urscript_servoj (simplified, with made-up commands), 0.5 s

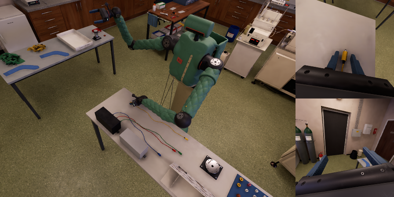R joints 13 61 41 123 -132 71 -1, 602 -720 722, 96 -26 -7, -22 -92 33, 110. L joints 76 17 -117 108 -145 28 42, 573 -225 20, 13 -67 -73, -98 -19 0, 36. Torso joints 849. Base. Camera 1250 609 1326, -49 -44 -75, -73 67 8
right: servoj([0.2269, 1.0590, 0.7231, 2.1461, -2.3095, 1.2446, -0.0108])
right: rq_move(0)
left: servoj([1.3229, 0.2974, -2.0386, 1.8786, -2.5381, 0.4815, 0.7409])
left: rq_move(171)
set_torso([0.849])
set_base([0.000, 0.000, 0.0000])

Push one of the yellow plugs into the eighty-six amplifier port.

left: servoj([1.3161, 0.2955, -2.0378, 1.8719, -2.5385, 0.4805, 0.7375])
left: rq_move(254)
set_base([0.000, 0.000, -0.0001])
